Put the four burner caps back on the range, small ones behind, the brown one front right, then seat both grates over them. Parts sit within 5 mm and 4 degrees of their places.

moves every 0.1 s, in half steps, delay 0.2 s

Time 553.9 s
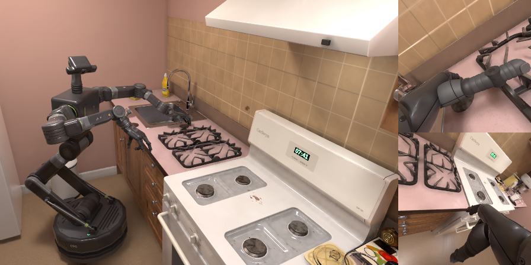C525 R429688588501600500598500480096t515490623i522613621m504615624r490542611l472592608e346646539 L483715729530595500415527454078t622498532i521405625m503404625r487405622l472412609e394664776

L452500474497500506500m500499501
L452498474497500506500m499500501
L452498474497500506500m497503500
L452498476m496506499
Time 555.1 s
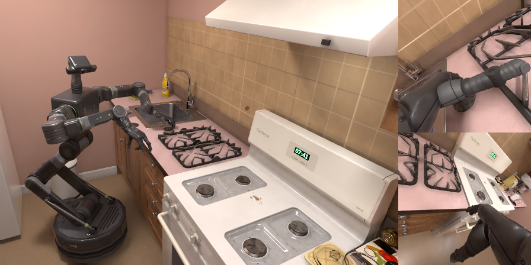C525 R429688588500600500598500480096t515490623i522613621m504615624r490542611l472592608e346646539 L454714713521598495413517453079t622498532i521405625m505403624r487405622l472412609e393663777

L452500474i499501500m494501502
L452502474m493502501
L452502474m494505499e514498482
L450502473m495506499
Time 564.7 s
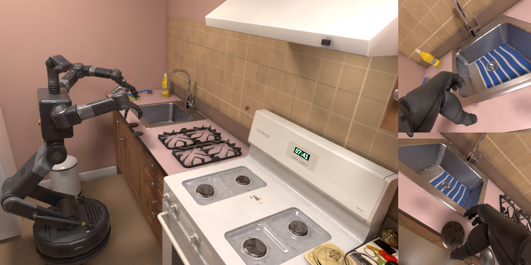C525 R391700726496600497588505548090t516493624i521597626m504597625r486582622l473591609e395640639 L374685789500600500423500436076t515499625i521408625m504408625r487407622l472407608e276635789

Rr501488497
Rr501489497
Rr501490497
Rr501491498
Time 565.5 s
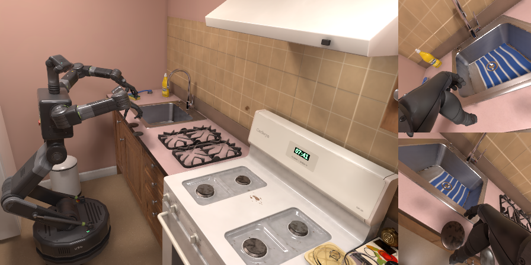C525 R391700726496600497588505548095t515487623i521597626m504597625r488554615l472590609e395640639 L374685789500600500423500436076t515499625i521408625m504408625r487407622l472407608e276635789

R501526496r501493497
R502540498
R502542498
R500538498
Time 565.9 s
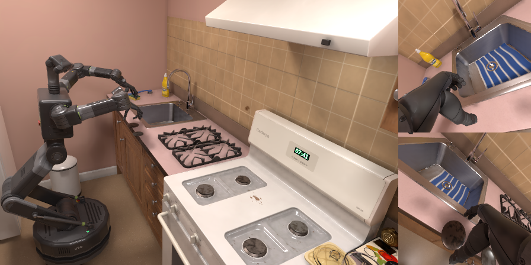C525 R391702726496600497587505548095t515487623i521597626m504597625r489544612l472591609e395642639 L374685789500600500423500436076t515499625i521408625m504408625r487407622l472407608e276635789

R497526496
R495516497
R493508495e498496502
R491504493e498496502
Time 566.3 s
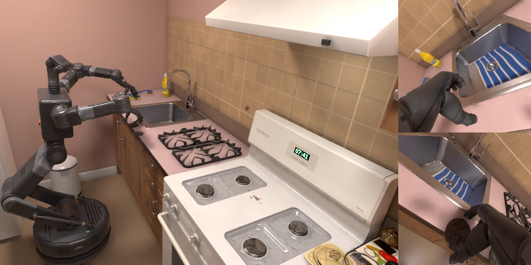C525 R391710726496600497587505548095t515487623i521597626m504597625r489542610l472591609e396646640 L374685789500600500423500436076t515499625i521408625m504408625r487407622l472407608e276635789

R488500490
R491496491500502500500
R497488496m500498500
R502474500i500499500
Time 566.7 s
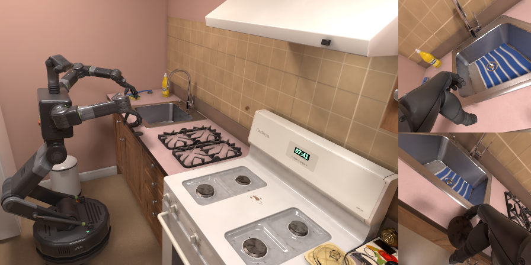C525 R389712725496600497588505548096t515487623i521598626m504598625r489542610l472591608e396646640 L374685789500600500423500436076t515499625i521408625m504408625r487407622l472407608e276635789

R502458498502504500500
R499458496506512497500m500501500
R499474496509522495500m500501500
R497492494511528492500
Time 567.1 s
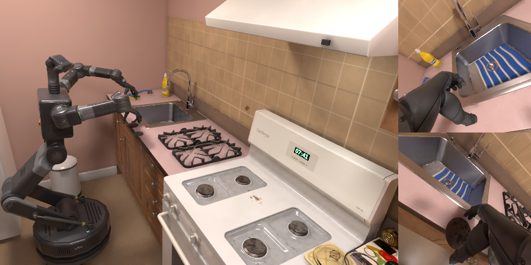C525 R389708725496600497588505547095t515487623i521597626m504597625r489542610l472591608e396644640 L374685789500600500423500436076t515499625i521408625m504408625r487407622l472407608e276635789

R497500494513532490500e492494517
R497500494513534490500
R497498496513534490500
R497500494513534490500
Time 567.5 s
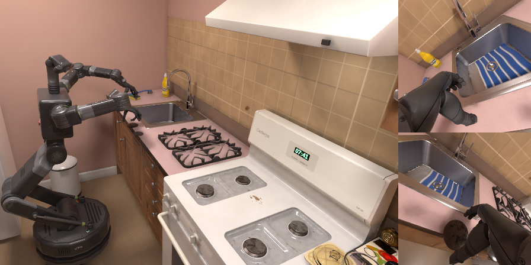C525 R389704725501600506596497529095t515487623i521597626m504597625r489542610l472592608e394642642 L374685789500600500423500436076t515499625i521408625m504408625r487407622l472407608e276635789

R497500494513532490500
R497500494513532490500
R497500494511534492500e488504528
R497500496511534492500
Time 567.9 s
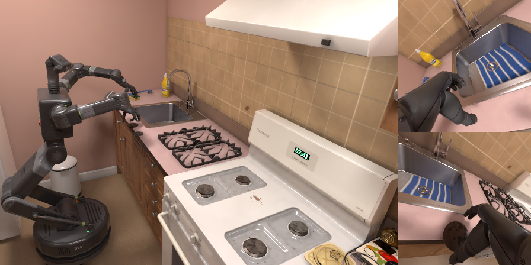C525 R389704725511598514599488505095t515487623i521597626m504597625r489542610l472592608e393643647 L374685789500600500423500436076t515499625i521408625m504408625r487407622l472407608e276635789

R497498496513532490500
R497498496513532490500
R497500494511530490500
R495500497509526493500
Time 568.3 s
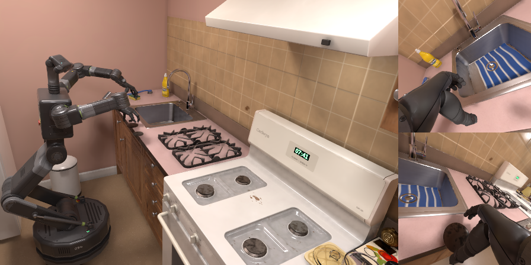C525 R389705724519596518597484483095t515487623i521597626m504597625r489542610l472592608e390644653 L374685789500600500423500436076t515499625i521408625m504408625r487407622l472407608e276635789

R497500496507518495500
R498498498506512497500
R499498496
hold
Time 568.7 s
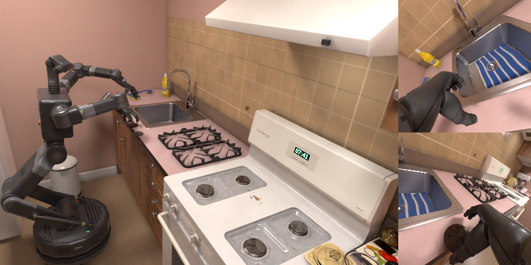C525 R389705724530593520590480461095t515487623i521597626m504597625r489542610l472592608e388647658 L374685789500600500423500436076t515499625i521408625m504408625r487407622l472407608e276635789

hold
hold
R506510497498498502500
R510524497497498505500e502504498
R508528497e502510500
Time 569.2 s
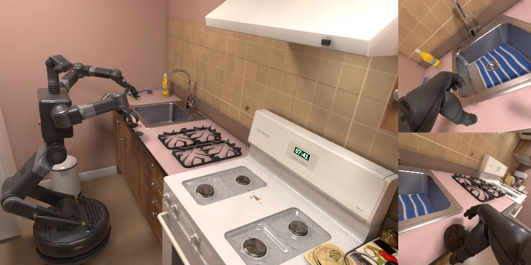C525 R389705724531593521589480459095t515487623i521597626m504597625r489542610l472592608e388647658 L374685789500600500423500436076t515499625i521408625m504408625r487407622l472407608e276635789

R502522498e500510502
R497520496
R500512498500500500500
R500512498
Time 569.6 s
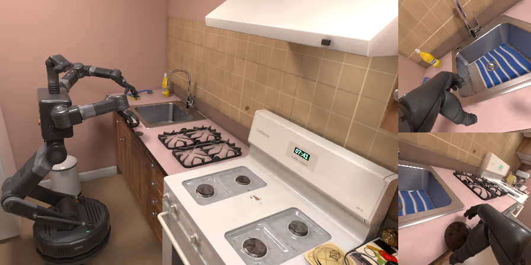C525 R391710724529594519590481460095t515487623i521597626m504597625r489542610l472592608e388650658 L374685789500600500423500436076t515499625i521408625m504408625r487407622l472407608e277635788

R500510498
hold
Rr500501501
Rr500501502
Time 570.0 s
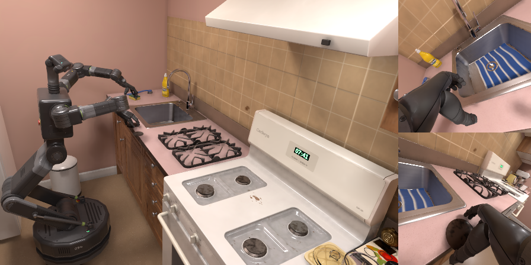C525 R390713724528594519590481460095t515487623i521597626m504597625r489541610l472592608e388651658 L374685789500600500423500436076t515499625i521408625m504408625r487407622l472407608e276635788

hold
Rr500502503
hold
Rt499510501i500496500m500491500r500502502
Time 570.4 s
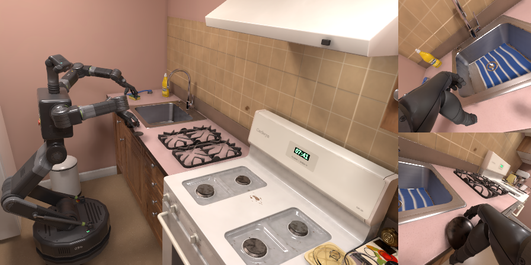C525 R390713724528594519590481460095t515487623i521597626m504597625r489541610l472593608e388651658 L374685789500600500423500436076t515499625i521408625m504408625r487407622l472407608e276635788

Rt498510502r500503501
Rt499511501i500496500r499503500
Rt500512501i500496500m500497500
Rt500513500i500496500m500495500
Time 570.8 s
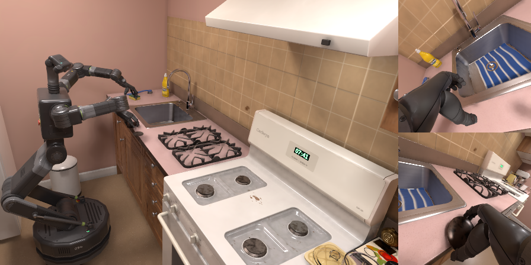C525 R390713724528594519590481460083t514494624i521593626m504591625r490542611l473593608e388651658 L374685789500600500423500436076t515499625i521408625m504408625r487407622l472407608e277635788

Rt500517500i500495500m501493500
Rt500521500i500494500m501491499r500499500
Rt500523500i500491501r501497500
Rt500523500m501492500r501496500
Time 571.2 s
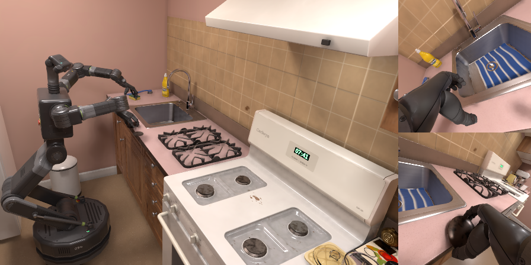C525 R390713724529594519590481460078t514499624i521593625m504591625r489544611l471593608e388651659 L374685789500600500423500436076t515499625i521408625m504408625r487407622l472407608e277635788

hold
hold
R502484498t501509500i499495500r500503500
R506468501t502515500i499493500r500504500
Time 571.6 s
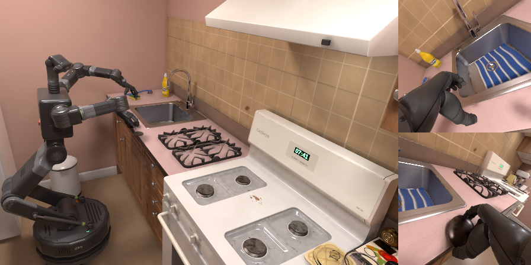C525 R390713724529594519590481460078t514500624i522593625m504592626r490539610l473593608e388651659 L374685789500600500423500436076t515499625i521408625m504408625r487407622l472407608e277635788

R519448507t503520500i498491501r500504501
R530436512500498500500t502523500i499491501r500501501
R545430504498494502500t500523500
R555432488496490503500t499523499r500498501e514456458
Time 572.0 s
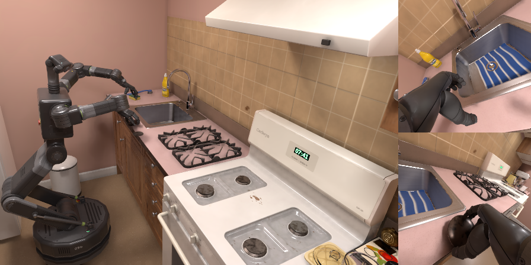C525 R392708725528594519590481460078t516500624i521594625m504592626r490543610l473593608e388649658 L374685789500600500423500436076t515499625i521408625m504408625r487407622l472407608e276635788

R565448457495482505500e528460427
R567466430491474507500e538472396
R567478414489472508500e538480380
R566480410489470508500e529486377
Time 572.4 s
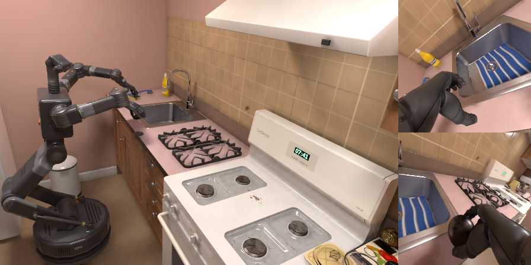C525 R403695723525595518593482467078t515501624i521594625m504593626r490541611l473593608e392640648 L374685789501600500423500436076t515499625i521408625m504408625r487407622l472407608e276635788

R564480410489470508500e521496376
R564480412487470508500e511498379
R564480412487470508500e502500385
R566480412487470508500e495502390
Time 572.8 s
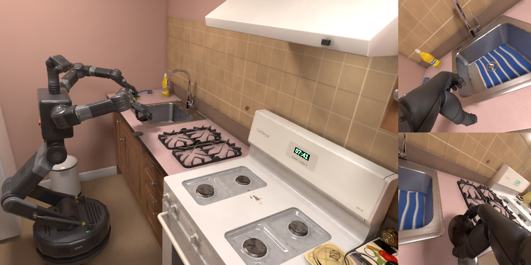C525 R417692704515598515598486489078t515501624i521594625m504593626r490541611l473593608e398638622 L374685789500600500423500436076t515499625i521408625m504408625r487407622l472407608e276635789

R564482412489470508500e490510398
R564484412489470508500e485512407
R561482417489472508500
R556482423489474506500
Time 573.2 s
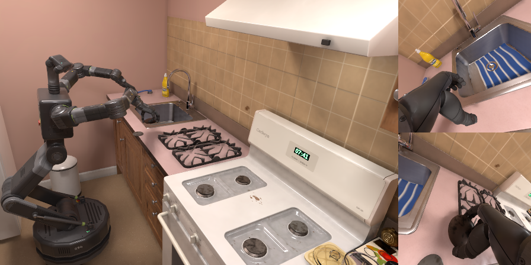C525 R430689686507599508599492512078t515501624i521594625m504593626r490541611l473593608e397638599 L374685789500600500423500436076t515499625i521408625m504408625r487407622l472407608e276635789

R544484441490480503500
R529490460494486503500
R511494480
R503494494498498500500
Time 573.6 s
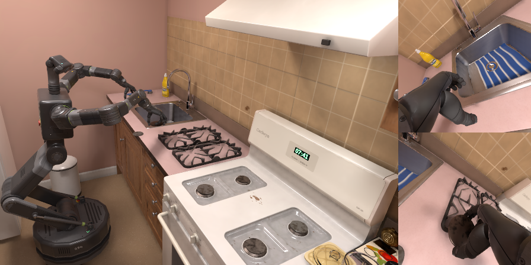C525 R442686670501600502595499530078t515501624i521594625m504593626r490541611l473593608e394641586 L374685789500600500423500436076t515499625i521408625m504408625r487407622l472407608e276636789

R498496500
hold
hold
hold
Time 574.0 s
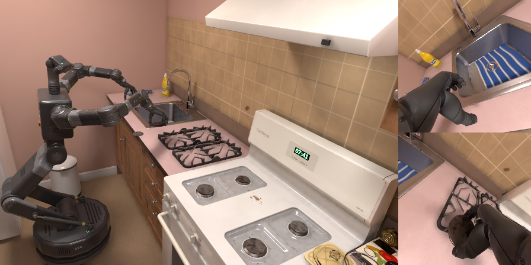C525 R444685667500600500594500533078t515501624i521594625m504593626r490541611l473593608e393642584 L374685789500600500423500436076t515499625i521408625m504408625r487407622l472407608e276636789

hold
R496496501
hold
R496496501
hold
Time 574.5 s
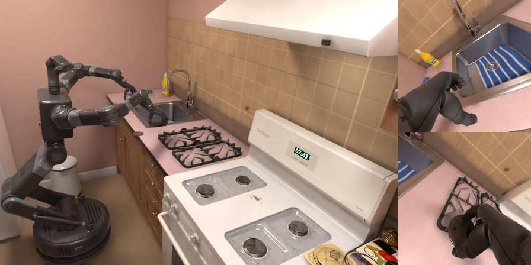C525 R443686668500600500594500533078t515501624i521594625m504593626r490541611l473593608e393642584 L374685789500600500423500436076t515499625i521408625m504408625r487407622l472407608e276636789

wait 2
B500498500
B500493500
B500486500
B500478500
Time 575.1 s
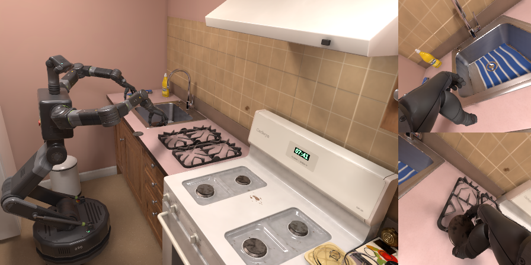C525 R443685667500600500594500533078t515501624i521594625m504593626r490541611l473593608e393642584 L374685789500600500423500436076t515499625i521408625m504408625r487407622l472407608e276636788

B500470500
B500463500
B500457500
B500451500
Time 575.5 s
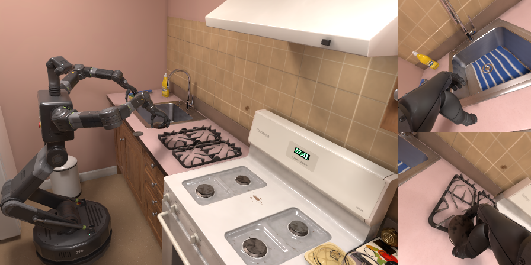C525 R449685658500600500594500533078t515501624i521594625m504593626r490541611l473593608e398642576 L379685779500600500423500436076t515499625i521408625m504408625r487407622l472407608e281635780

B500446499
B500442499
B500439499
B500436500
